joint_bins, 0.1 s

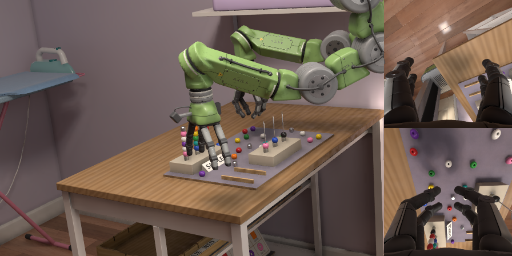R joints -10 5 58 40 132 131 -33, 560 -110 117, -1 0 -100, -100 8 1, 25, tips 19 -21 147, 18 20 147, -18 20 147, -18 -20 146. L joints 36 -17 73 58 116 152 -132, 408 435 157, 0 0 -100, 84 -54 0, 126, tips 18 74 147, 18 -74 147, -18 -74 147, -18 74 147. Torso joints 695. Base. Camera -432 1773 676, 53 -80 -27, -85 -52 -11

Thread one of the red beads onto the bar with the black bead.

134 144 112 121 136 115 129 51 128 128 128 128 128 128 128 128 128 128 128 128 128 128 128 128 128 128 128 255 128 128 128 128 128 128 128 128 128 128 128 128 128 128 128 128
